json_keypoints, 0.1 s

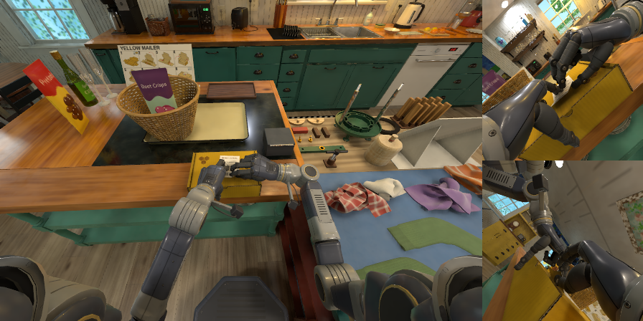R 455 17 106, 22 87 -44, -19 48 86, 18, tips 15 30 124, 24 63 125, 6 64 125, -10 40 66, -21 39 60. L 449 68 66, 42 -5 -91, -89 19 -42, 96, tips 15 12 123, 24 -105 125, 7 -106 125, -10 -40 66, -21 -39 60. Base. Head 0 49. Camera 109 0 579, 65 0 -76, 0 -100 0
{"right": {"points": [428.5, -87.8, 158.7, 458.6, 7.4, 89.3, 451.4, 25.8, 122.1], "thumb": [14.9, 29.8, 124.0], "index": [23.7, 62.7, 124.9], "middle": [6.3, 63.6, 125.4], "ring": [-9.7, 40.0, 66.2], "little": [-21.4, 38.7, 59.6]}, "left": {"points": [398.8, 74.8, 174.7, 397.4, 79.1, 41.5, 500.4, 57.4, 90.2], "thumb": [14.9, 12.1, 122.9], "index": [23.9, -104.6, 124.6], "middle": [6.5, -106.2, 125.0], "ring": [-9.8, -40.1, 65.7], "little": [-21.4, -39.1, 59.8]}, "base": [0.0, 0.0, 0.000], "head": [0.000, 0.861]}

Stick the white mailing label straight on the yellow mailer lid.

{"right": {"points": [426.7, -100.0, 159.1, 456.6, -4.8, 89.7, 449.5, 13.7, 122.6], "thumb": [14.8, 29.8, 124.0], "index": [23.6, 62.8, 124.9], "middle": [6.3, 63.6, 124.8], "ring": [-9.7, 40.0, 65.7], "little": [-21.2, 38.6, 59.7]}, "left": {"points": [401.0, 74.8, 169.0, 396.4, 79.9, 35.9, 500.6, 58.2, 82.0], "thumb": [14.9, 12.2, 122.8], "index": [24.2, -105.8, 123.9], "middle": [5.5, -102.9, 126.0], "little": [-21.1, -39.1, 59.9]}, "head": [-0.001, 0.861]}
